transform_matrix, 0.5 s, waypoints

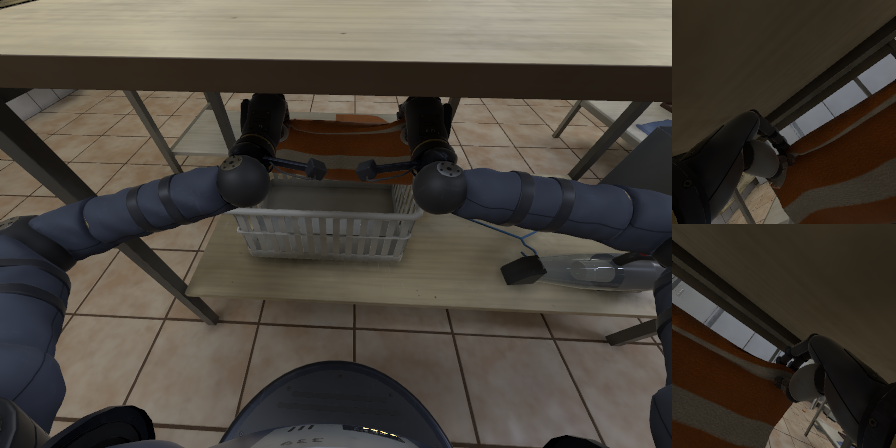R 615 -112 677, 82 -1 -57, 57 0 82, 2, tips 16 39 123, 27 56 126, 3 57 126, -10 43 56, -22 42 51. L 614 136 677, 82 0 -57, -57 0 -82, 3, tips 16 -36 124, 17 -54 125, 6 -54 125, -10 -43 56, -22 -41 51. Base. Head 3 50. Camera 127 4 938, 64 3 -77, 5 -100 0
right matrix: 0.007 0.573 0.820 0.615 1.000 -0.004 -0.006 -0.112 0.000 0.820 -0.573 0.677; gripper: 0.002; thumb: 0.016 0.039 0.123; index: 0.027 0.056 0.126; middle: 0.003 0.057 0.126; ring: -0.010 0.043 0.056; little: -0.022 0.042 0.051
left matrix: 0.003 -0.573 0.819 0.614 -1.000 -0.001 0.003 0.136 -0.001 -0.819 -0.573 0.677; gripper: 0.003; thumb: 0.016 -0.036 0.124; index: 0.017 -0.054 0.125; middle: 0.006 -0.054 0.125; ring: -0.010 -0.043 0.056; little: -0.022 -0.041 0.051
base: 0.000 0.000 0.000
head: 0.054 0.874

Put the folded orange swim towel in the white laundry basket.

right matrix: -0.004 0.693 0.721 0.714 1.000 0.001 0.005 -0.062 0.003 0.721 -0.693 0.658; gripper: 0.000; thumb: 0.019 0.071 0.107; index: 0.020 0.039 0.117; middle: 0.005 0.040 0.116; little: -0.021 0.041 0.051
left matrix: 0.012 -0.693 0.721 0.713 -1.000 -0.011 0.006 0.186 0.003 -0.721 -0.693 0.658; gripper: 0.000; thumb: 0.020 -0.071 0.107; index: 0.020 -0.036 0.117; middle: 0.005 -0.037 0.115; ring: -0.010 -0.043 0.055; little: -0.021 -0.041 0.051
